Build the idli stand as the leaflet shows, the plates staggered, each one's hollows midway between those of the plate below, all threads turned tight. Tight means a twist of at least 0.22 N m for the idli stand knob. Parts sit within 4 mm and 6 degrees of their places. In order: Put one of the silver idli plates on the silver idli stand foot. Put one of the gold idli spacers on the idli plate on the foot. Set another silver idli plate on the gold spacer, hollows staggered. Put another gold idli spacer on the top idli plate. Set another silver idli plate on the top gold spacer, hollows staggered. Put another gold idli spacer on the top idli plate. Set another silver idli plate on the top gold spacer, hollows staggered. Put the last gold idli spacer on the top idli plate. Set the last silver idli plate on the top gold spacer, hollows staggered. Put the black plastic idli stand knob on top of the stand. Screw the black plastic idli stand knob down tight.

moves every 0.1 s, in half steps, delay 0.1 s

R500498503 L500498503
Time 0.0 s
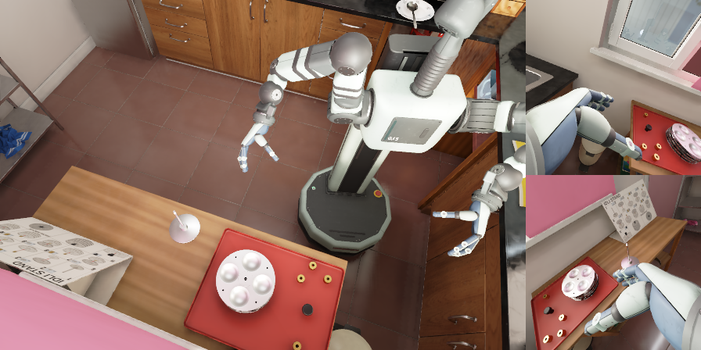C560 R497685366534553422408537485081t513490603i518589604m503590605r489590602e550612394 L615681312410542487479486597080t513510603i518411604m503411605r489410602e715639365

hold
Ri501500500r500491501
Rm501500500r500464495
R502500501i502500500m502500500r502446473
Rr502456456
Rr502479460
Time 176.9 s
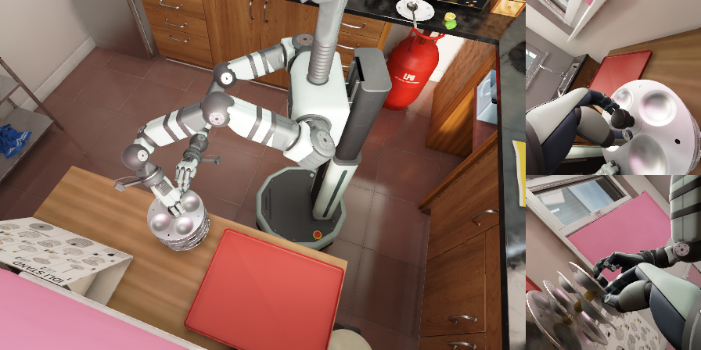C560 R435722363484542410493409459000t511534604i517545605m504546605r492534551e468688460 L430713343500600500425500566037t513486605i520436606m506436605r491466555e472647384

L506496499502502501500t499495500i500506500m500505500
Lt499496500i500501500m500505500
Rt504525487r500501498 L504500501t500496500m500505500
L504500501498506499500t500496499i500504499m500502499
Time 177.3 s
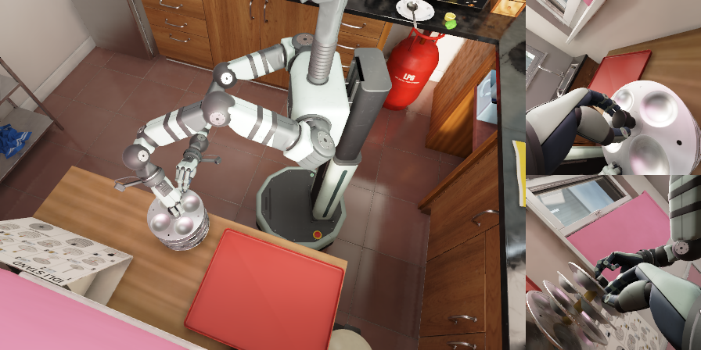C560 R435722363484542410493409459000t511534604i517545605m504546605r492534549e468688460 L431713342500600501425499566029t513482605i520439606m506441605r491466555e473646383

L506502499498542499500t501486497i499510498m499506498r500500498e526454492
L504502501500584500500t501485496
Rr500501499 L506504502500606503500t501483496r500500497
L506506502499612502500t501481495i499509498m500506498
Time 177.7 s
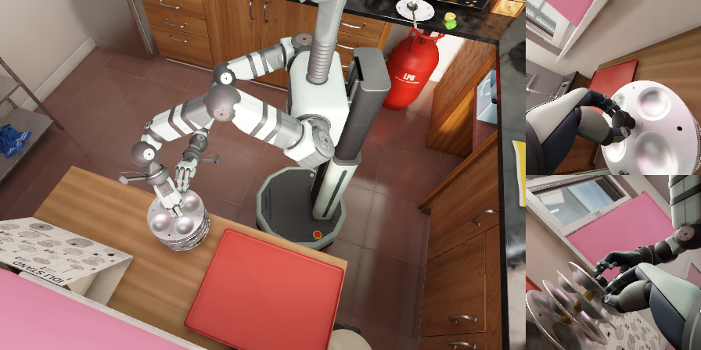C560 R435722363484541410493409459000t511534604i517545605m504546605r492535547e468688460 L431713342500600500450500586026t513481604i520442605m505443605r491466554e479636380

L503506502500614500500t501479493i499511497m500507497r500500498
L503508502501614498500t500476493i499512497m500509497r500500498
L503508502501614498500t500475491i499514496m500511496r500500498
L503508502501614498500t500474491i498516496r500500498
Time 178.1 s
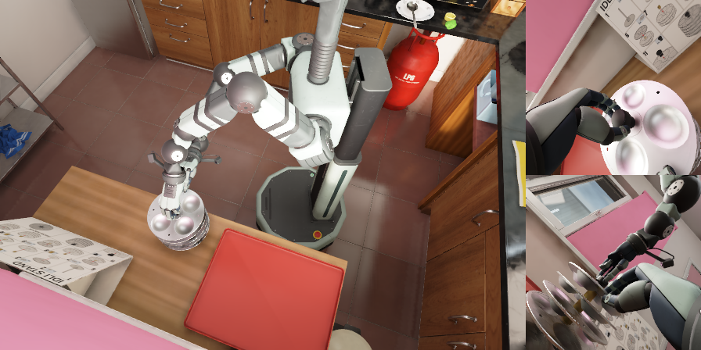C560 R435722363484541410493409459000t511533604i517545605m504546605r492536547e468688460 L431713342499600500541501591025t514479604i520441606m505442605r491466551e497619369

Rt503525487 L505510504501614498500r500499498
L505510504501614498500t502475491m500513495r500499498
L505510504501614498500
L505510504501614498500
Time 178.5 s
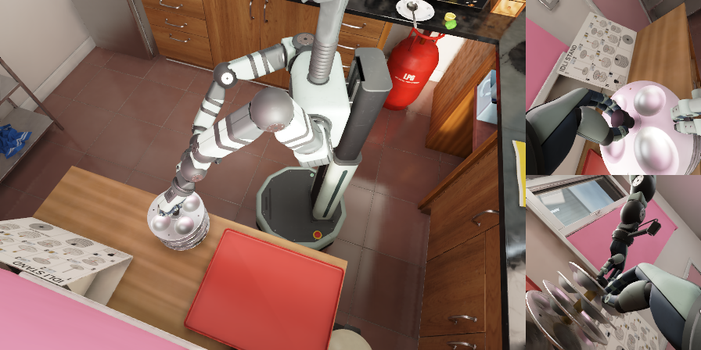C560 R435722363484542410493409459000t511533604i517545605m504546605r492536547e468688460 L431713342499600500595501530025t511479604i520441606m505441605r491465549e510618347

L505510504501614498500i498516495r500499499
L505510504500616497500
L505510504500616497500
L503508502501614498500t507474491i498514496r500499499
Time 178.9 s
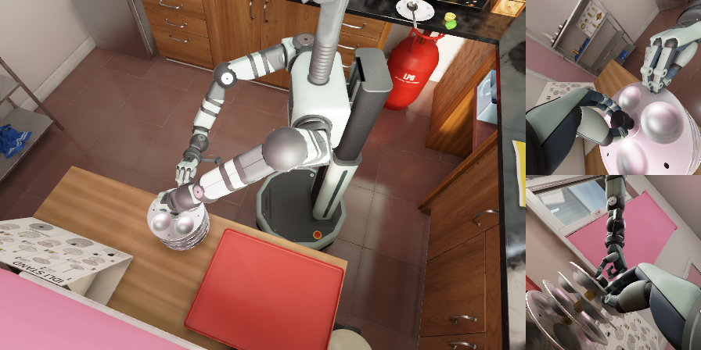C560 R435722363484542410493409459000t511533604i517545605m504546605r492536547e467688460 L431713342499600499586501449025t509480604i520442605m505442605r491465548e509627333

L504508501501614498500
L506508499500616497500i498512496m500511496
L506508499498616499500
L506506499498608499500t504478493i499510497m500508497
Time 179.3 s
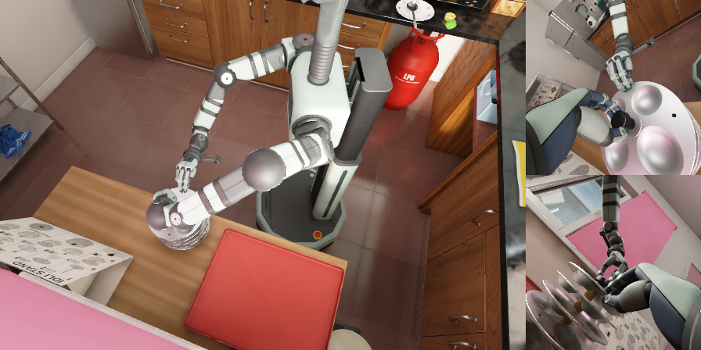C560 R435722363484542410493409459000t511533604i517545605m504546605r492536547e467688460 L431713342499600500528500404025t512481604i520443605m505443604r491464547e499636331

L507504498500570497500t500491498i500504499m500503499
Rt502525487 L507500498500524497500t498500500i501500500m500499500
L506500499500464497500t498501500i499500500
L506500499500414497500i499500500m500499500
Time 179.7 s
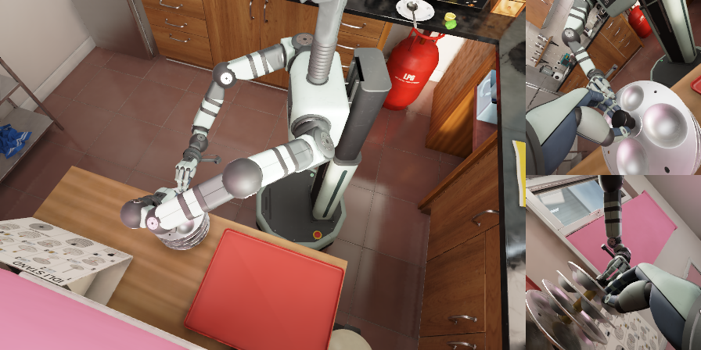C560 R435722363484541410493409459000t510533604i517545605m504546605r492536547e467688460 L431713343499600500481500402028t512482604i520441605m504442605r491464547e492643331

L506498499500392500500t500501500i499499500m500499500e570440492
L504500501499388502500t500502500i500497500m500497500
L502500501498388499500t501506500i500494500m500493500r500501502
L502500501498388499500t501504500m501493500r500501504
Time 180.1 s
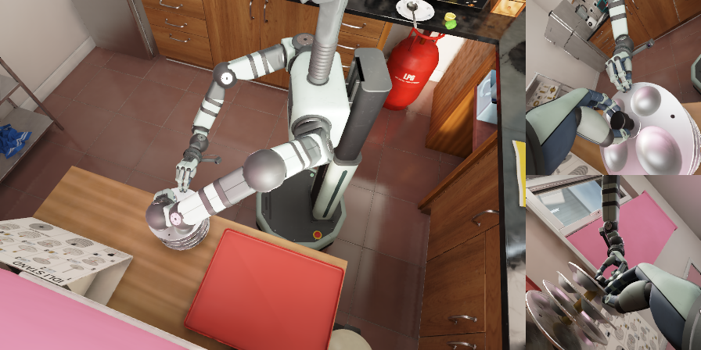C560 R435722363484542410493409459000t510533604i517545605m504546605r492536547e467688460 L431713342500600500557500418032t511484604i519439605m505439605r491464547e507630331

L500500503498388499500r500501505
L502500501497388500500t501500500m501500500r500501505
L502498501497388500500r500501504
L500496500499386502500i501500500r500501504
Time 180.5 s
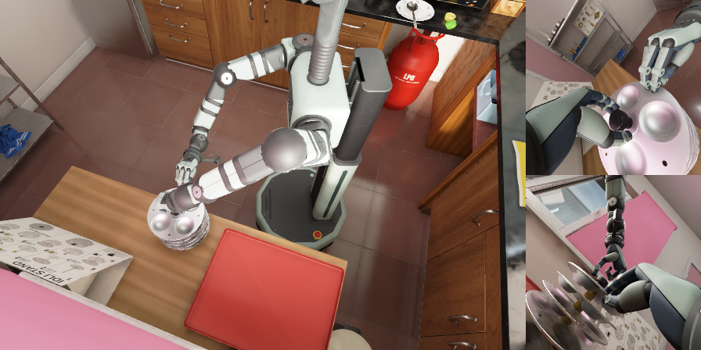C560 R435722363484542410493409459000t510533604i517545605m504546605r492536547e467688460 L432714342501600500599499488040t512487604i519435605m506434605r491465552e512620342

L500498500499386502500e452478596
L499498502498388499500
L499498502498386499500
L500498503499386502500
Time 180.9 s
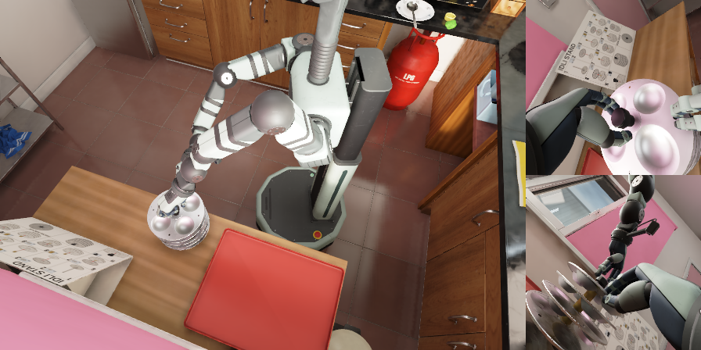C560 R435722363484542410493409459000t510533604i517545605m504546605r492536547e467688460 L431713342500600500575500566039t512487604i520435605m506435605r491466556e501617363

L500498503499386502500
L500498503500386500500
L499500504500386500500
L500500503500388500500
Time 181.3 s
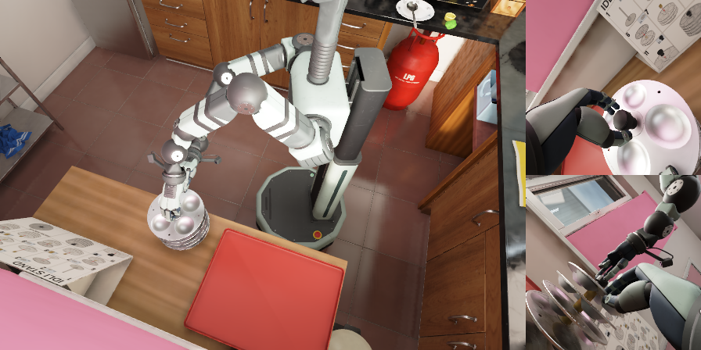C560 R435722363484542410493409459000t510533604i517545605m504546605r492536547e468688460 L431713342499600500499500600039t512487604i520435605m506435605r491466556e486627376

L502500501500392500500
L502500501501396498500
L501500506500428500500
L500500507502472501500
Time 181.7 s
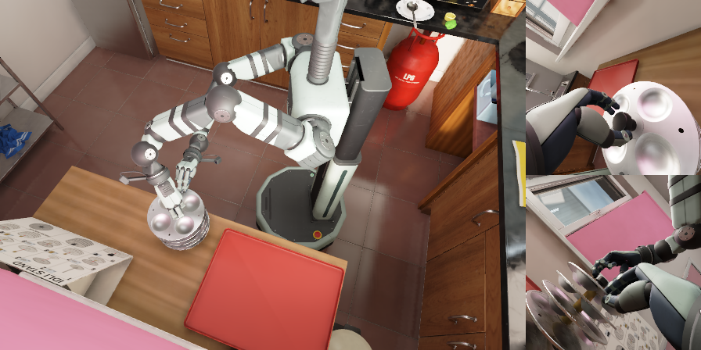C560 R435722363484542410493409459000t510533604i517545605m504546605r492536547e467688460 L431713341500600500433500575039t512487604i520435605m506435605r491466556e475642382

hold
L506498499500500500500
hold
Lt500499500i500501500
